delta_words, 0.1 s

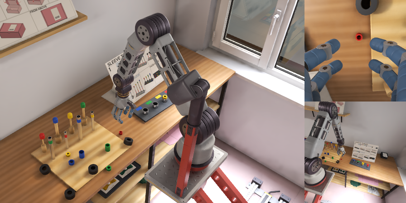R -72 1294 1365, 1 100 1, -70 1 -71, 42, tips 18 -29 146, 18 29 147, -18 29 147, -18 -29 146. Base. Camera 1425, 4 65 76, 100 -6 0

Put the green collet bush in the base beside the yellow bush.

R left 36 up 1 near 46 tipaway 0 open 1t500501500i500500500m500500500r500500500 B500500500
